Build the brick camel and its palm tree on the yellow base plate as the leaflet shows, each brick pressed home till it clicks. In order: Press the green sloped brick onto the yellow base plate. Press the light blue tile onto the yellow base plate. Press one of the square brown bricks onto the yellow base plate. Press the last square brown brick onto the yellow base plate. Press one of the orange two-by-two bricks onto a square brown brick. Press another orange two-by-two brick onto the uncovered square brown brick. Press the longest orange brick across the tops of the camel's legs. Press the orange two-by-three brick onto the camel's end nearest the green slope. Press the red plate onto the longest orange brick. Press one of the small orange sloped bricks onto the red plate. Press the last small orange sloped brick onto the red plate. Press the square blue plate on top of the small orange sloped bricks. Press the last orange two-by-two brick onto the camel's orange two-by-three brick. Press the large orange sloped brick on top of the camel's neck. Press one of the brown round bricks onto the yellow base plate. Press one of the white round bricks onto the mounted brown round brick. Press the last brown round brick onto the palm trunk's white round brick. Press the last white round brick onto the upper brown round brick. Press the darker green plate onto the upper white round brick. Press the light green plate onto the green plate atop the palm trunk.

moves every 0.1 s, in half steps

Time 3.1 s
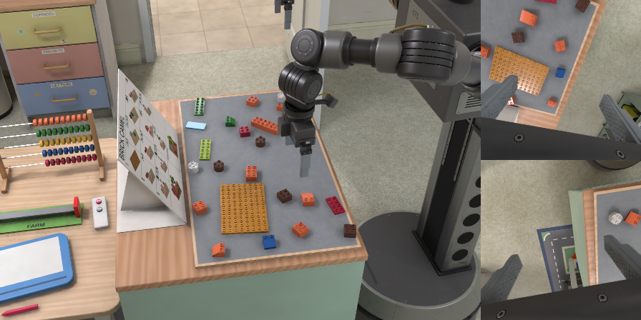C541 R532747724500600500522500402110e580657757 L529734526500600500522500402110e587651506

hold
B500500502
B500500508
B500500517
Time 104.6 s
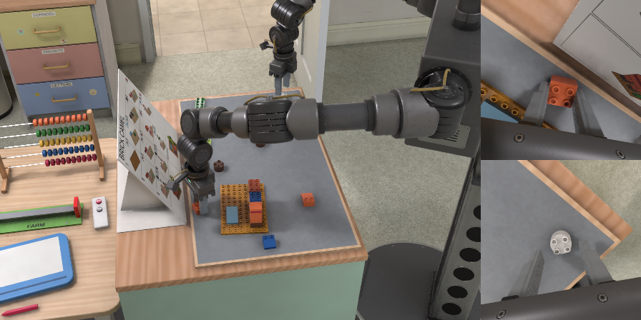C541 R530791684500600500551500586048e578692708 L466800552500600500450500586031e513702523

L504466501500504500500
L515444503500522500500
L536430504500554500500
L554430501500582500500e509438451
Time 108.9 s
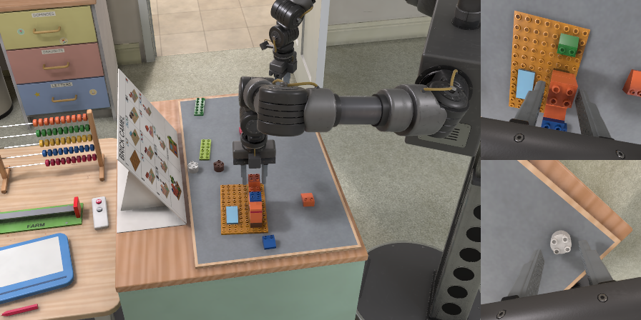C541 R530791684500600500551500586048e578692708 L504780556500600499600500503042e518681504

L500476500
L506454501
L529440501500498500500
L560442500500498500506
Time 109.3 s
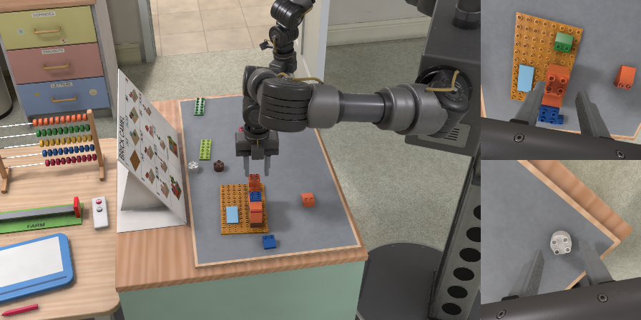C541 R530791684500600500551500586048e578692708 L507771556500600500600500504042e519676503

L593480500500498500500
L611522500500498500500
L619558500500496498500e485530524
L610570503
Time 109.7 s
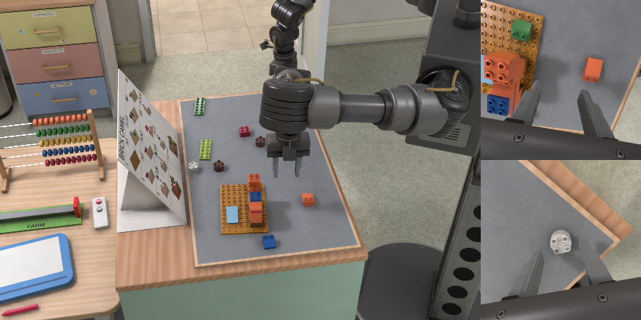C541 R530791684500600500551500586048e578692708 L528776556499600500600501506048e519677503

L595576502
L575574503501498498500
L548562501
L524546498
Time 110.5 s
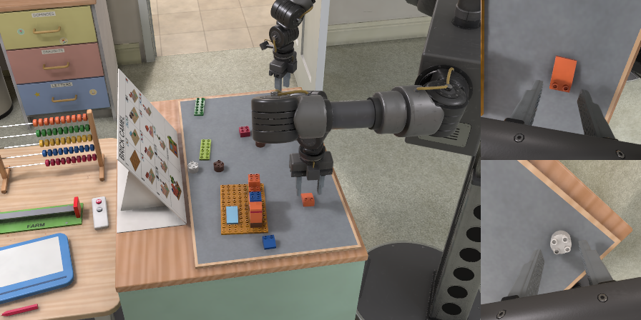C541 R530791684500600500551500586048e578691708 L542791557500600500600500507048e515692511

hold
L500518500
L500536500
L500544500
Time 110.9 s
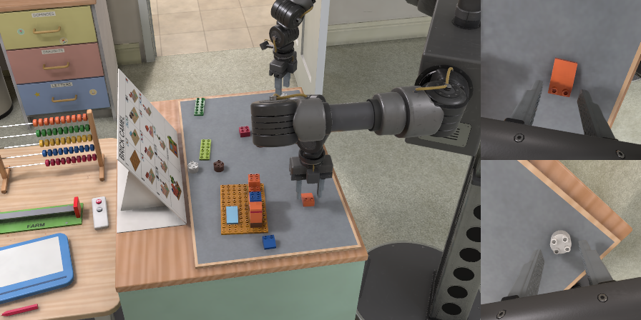C541 R530791684500600500551500586048e578691708 L542796557500600500600500507048e514695512

L500538502
L500526502
L500514500500500500460
L500504500500500502460e498496507
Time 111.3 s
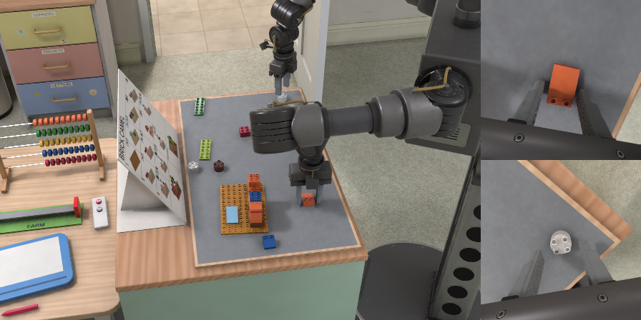C541 R530791684500600500551500586048e578691708 L542800557500600500600500507037e514700512

L500500500500500500460e497494505
L500498500500500500469
L500496500
L500478498
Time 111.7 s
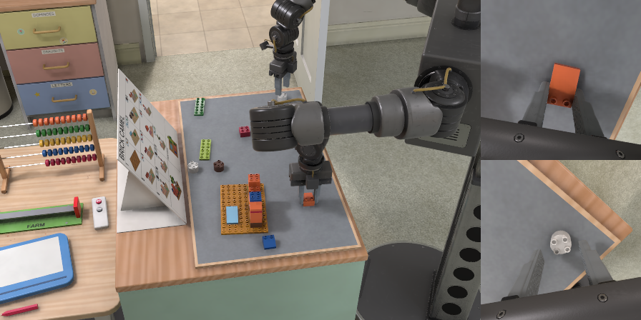C541 R530791684500600500551500586048e578692708 L542800557500600500600500507031e514699513

L496456499
L475428500
L451412500500502500500
L424404500
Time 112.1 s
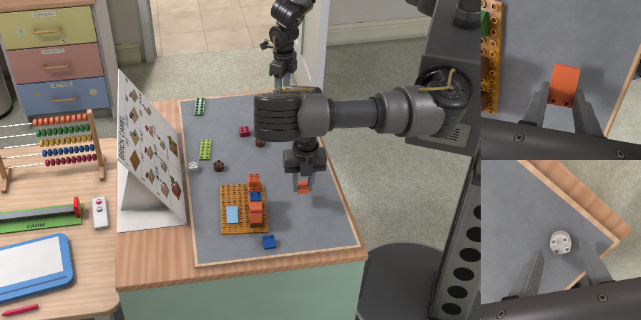C541 R530791684500600500551500586048e578692708 L536785557500600500600500506031e516688509

L409410497500502500500e524424455
L398420496498502500500e521436468
L392430497498504500500e517448477
L397448498
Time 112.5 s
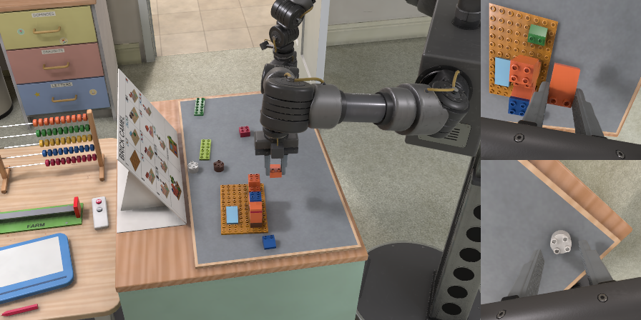C541 R530791684500600500551500586048e578692708 L516770556500600500600500504031e520676502

L409470497500502500500
L438496498
L465514498
L485518499
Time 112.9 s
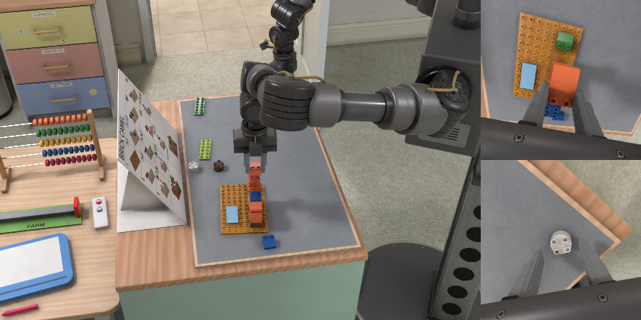C541 R530791684500600500551500586048e578692708 L504770556501600500600499504031e520675502

L494510499
hold
hold
L500506502
L500512502
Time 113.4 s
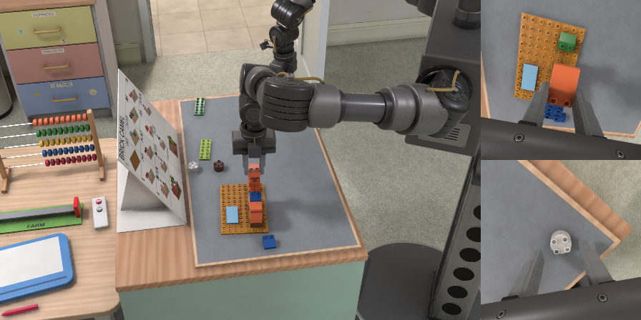C541 R530791684500600500551500586048e578692708 L504771556500600500600500504031e519676502

L500514502
L500512500
L500512500
L500512500
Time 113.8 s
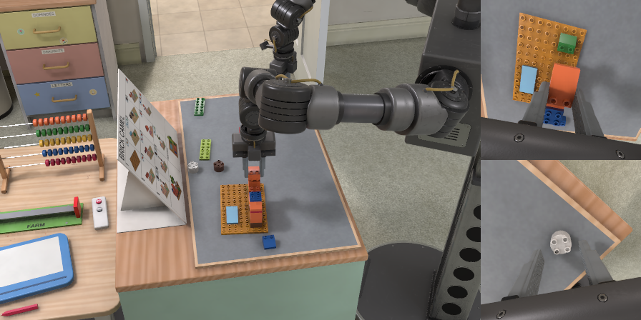C541 R530791684500600500551500586048e578692708 L504773556500600500600500504031e519678503

L500510500
L500508500
L500510500
L500510500
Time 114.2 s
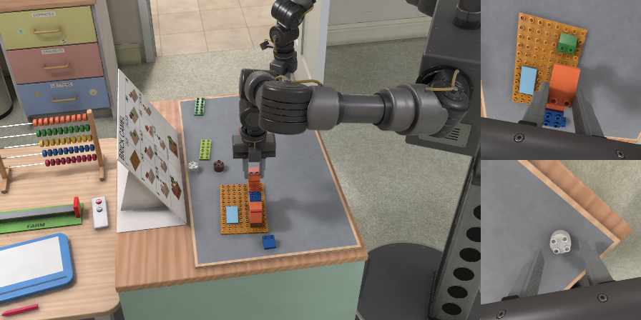C541 R530791684500600500551500586048e578692708 L504774556500600500600500504031e519678503

L500512500
hold
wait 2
L500504500
L500500500500500500511
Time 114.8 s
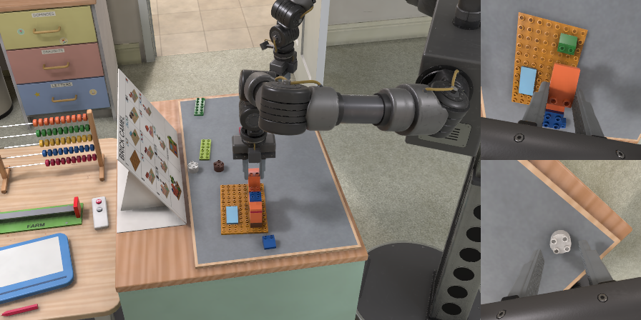C541 R530791684500600500551500586048e578692708 L504775556500600500600500504031e519679503

hold
hold
hold
L502494500
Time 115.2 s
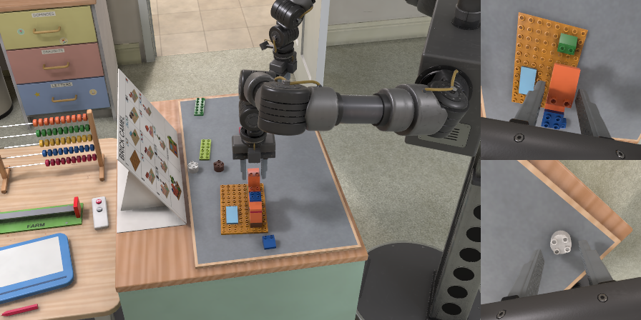C541 R530791684500600500551500586048e578692708 L504775556500600500600500504042e519679503

L500476500
L501456506500498500500
L503444530500490500500
L507446562500482500506e498462552
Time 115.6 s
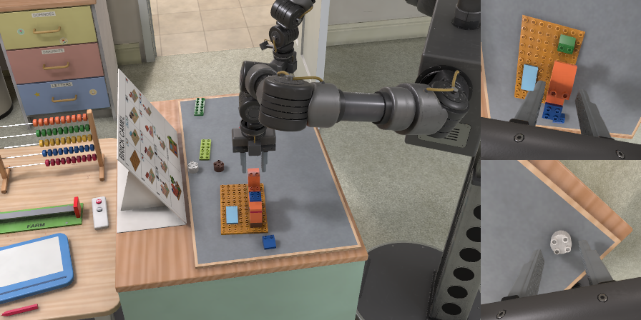C541 R530791684500600500551500586048e578692708 L504768558500600500600500506042e519675504

L509476597500472500500e488480589
L510512619500464500500
L512538629500460500500
L512546629500460500500
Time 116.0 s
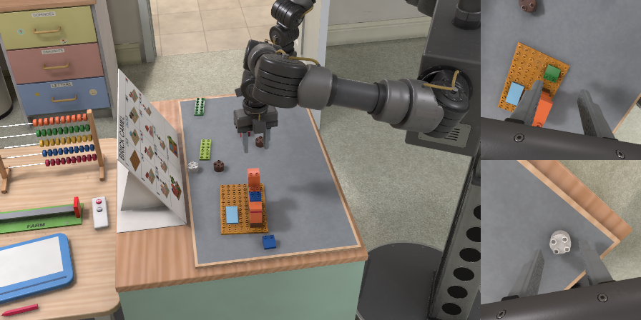C541 R530791684500600500551500586048e578692708 L506767579500600500596500528048e516675524

L513550624500462500500
L513554622500462500500
L513558622500462502500
L512560618500464502500
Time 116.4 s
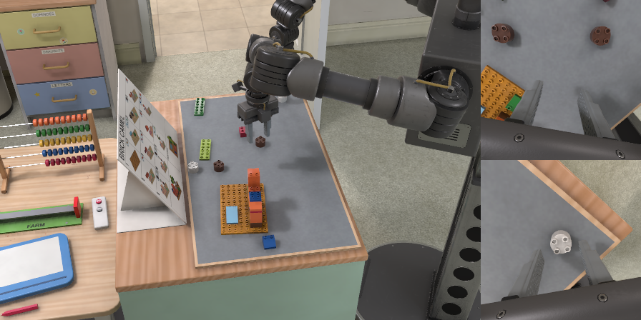C541 R530791684500600500551500586048e578692708 L508778603501600499585500552048e516685548

L509558607500468502500
L507554589502472501500
L504546561502480501500
L503536536500488502500
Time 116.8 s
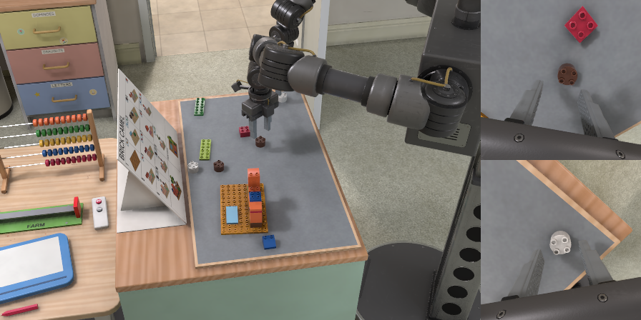C541 R530791684500600500551500586048e578692708 L510789622501600500574500568048e521695567

L500520516
hold
hold
hold
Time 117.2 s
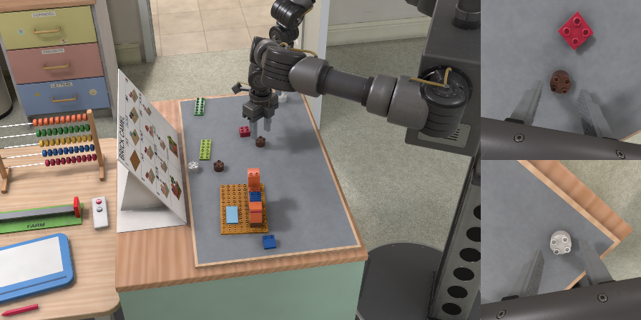C541 R530791684500600500551500586048e578692708 L510791624500600499572501569048e523697570

hold
hold
L500518500
L500536500
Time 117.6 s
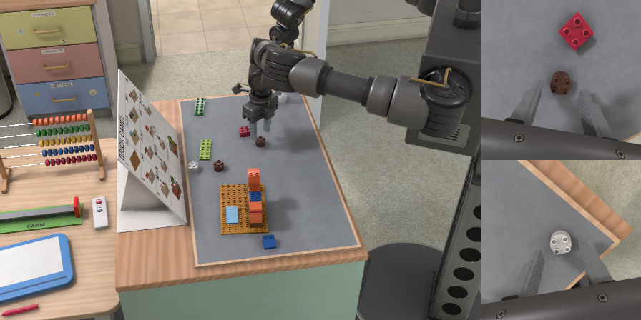C541 R530791684500600500551500586048e578692708 L510793624500600500572500569048e523698570

L500544498
L500538498
L500524500
L502512500502500500460
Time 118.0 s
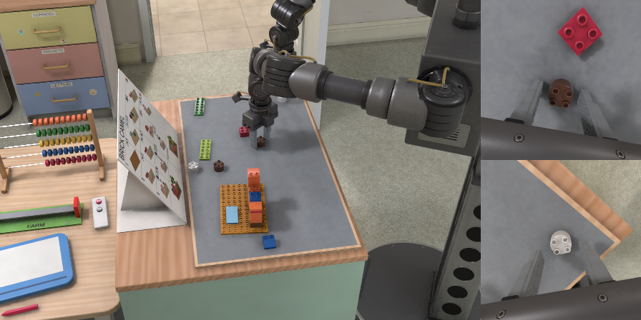C541 R530791684500600500551500586048e578692708 L510800624500600500572500569048e523703571

L500504500502500500460
L500502498500500500460
L500500500500500500469
L500496498
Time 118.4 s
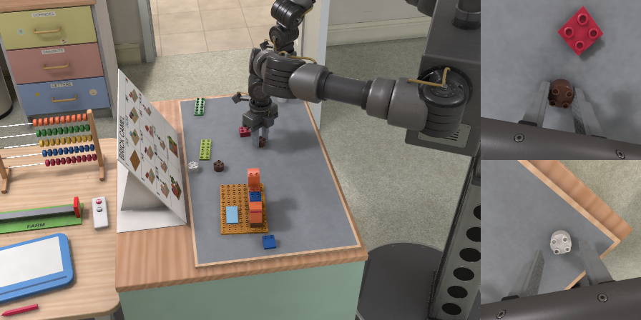C541 R530791684500600500551500586048e578692708 L510800624500600500572500569030e523704570

L496478493500496500500
L491456480500490500500
L476450442500474500500e471458439
L462456400500458500500
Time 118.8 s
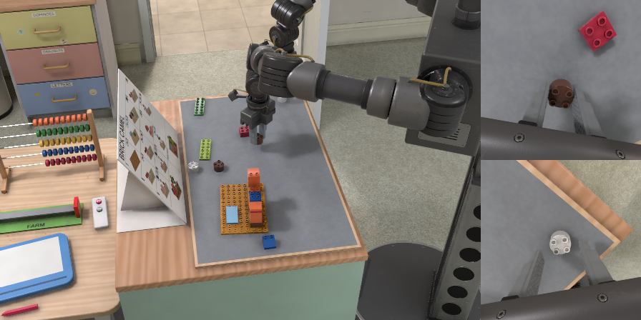C541 R530791684500600500551500586048e578692708 L507793617500600500564500577030e520699565

L449466372500446498500
L445474365500444498500
L445480363500442498500
L447484367498442500500
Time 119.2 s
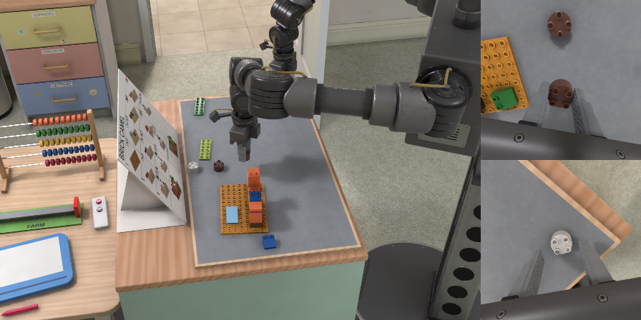C541 R530791684500600500551500586048e578692708 L496788590500600500530499596030e514695540

L450492376498446500500
L455500388498452500500
L466508420500466500500
L480512451500478500500
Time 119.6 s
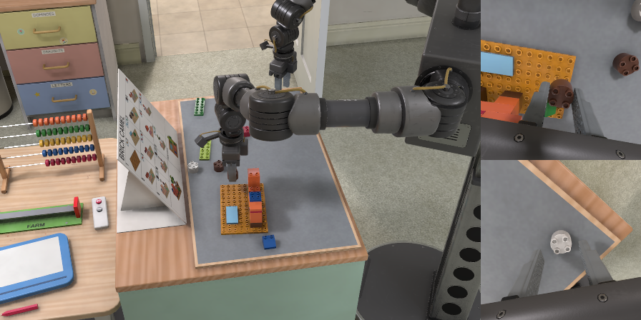C541 R530791684500600500551500586048e578692708 L488788570500600500501500600030e513696521

L490512476500488500500
L495506489
hold
L500500498
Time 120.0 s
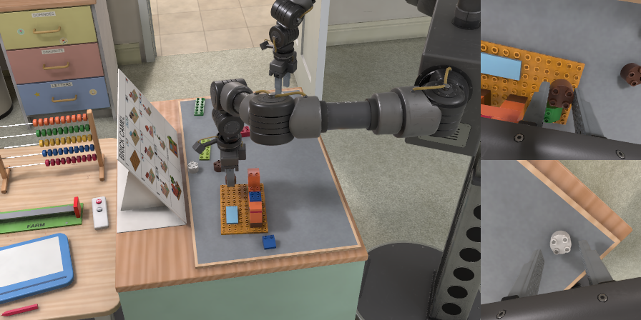C541 R530791684500600500551500586048e578692708 L487789568500600500497500600030e513697518

hold
hold
hold
L500512502
L500526500
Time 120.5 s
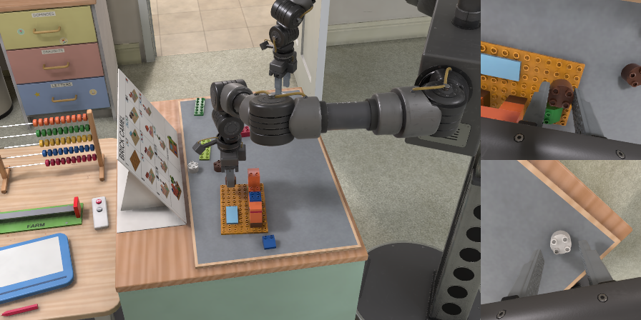C541 R530791684500600500551500586048e578692708 L487791568500600500497500600030e513698519

L500534500
L500532498e499516504
L500524500e499506506
L500516500e499506504
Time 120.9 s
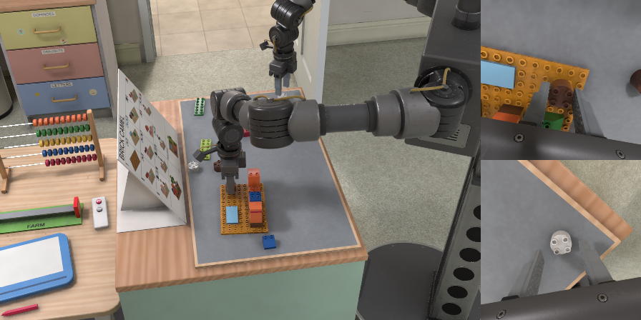C541 R530791684500600500551500586048e578692708 L487796568500600500497500600030e513701520

L500510500
L502512500
L500510500
L500510500
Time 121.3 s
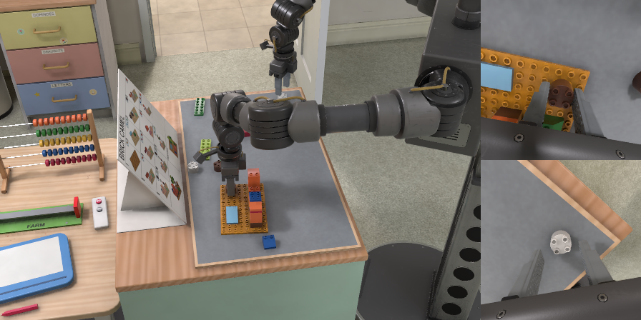C541 R530791684500600500551500586048e578692708 L487798568500600500497500600030e513702520

L500510500
L500512500
L500510500
hold
hold
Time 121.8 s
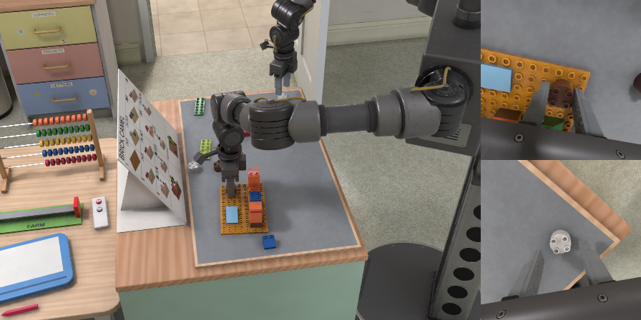C541 R530791684500600500551500586048e578692708 L487799568500600500497500600030e513703520

R498518500 L500506500
R498536500 L500502500
R500544500500502498500 L500500500
R498536500
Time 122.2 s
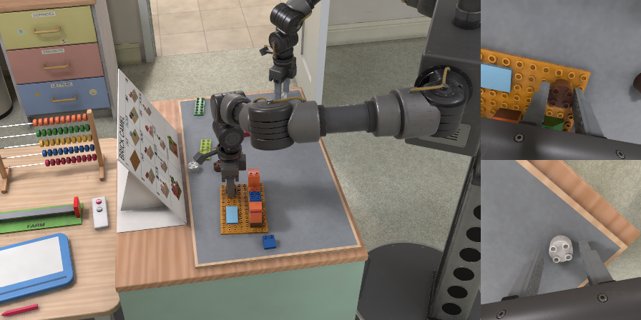C541 R530798684500600500552500586048e577695707 L487799568500600500497500600030e513703520

R500524500
R500512500500500502460 L502498500500500500512
R502504500500500500460
R502500500500500500460
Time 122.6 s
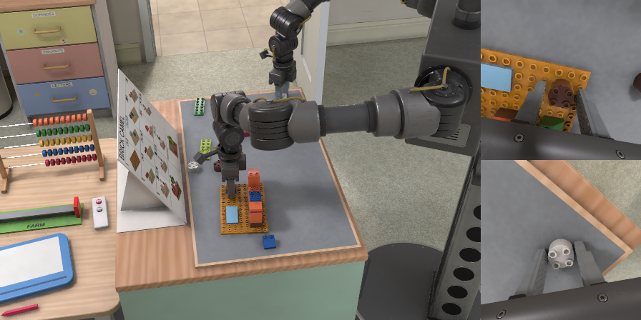C541 R530800684500600500552500586031e577698707 L487798568500600500497500600042e513702520

R500500500500500500463 L500500500
hold
hold
R500496502 L500496500
R500480502 L500474500
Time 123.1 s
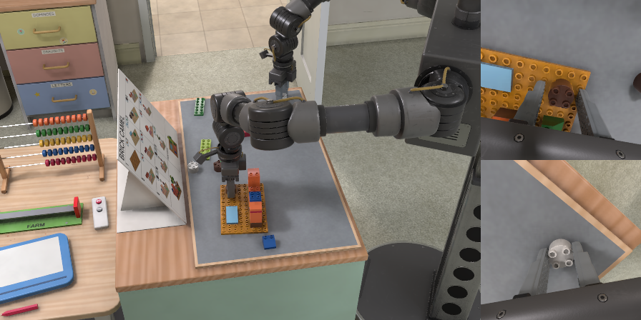C541 R530799684500600500552500586030e577698707 L487798568500600500497500600042e513702520

R498458507 L502446501
R492438518 L511416512e502436500
R487430532 L526408525e503422505
R486444534 L557438556
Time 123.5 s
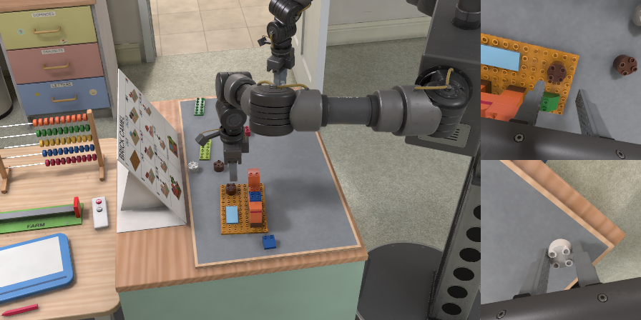C541 R528788688500600500552500586030e579691708 L490783571500600500497500600042e514692520

R491468529 L584484585
R494488516 L598516602e498504579
R496498507 L598526602e502502594
L594528593e505506591
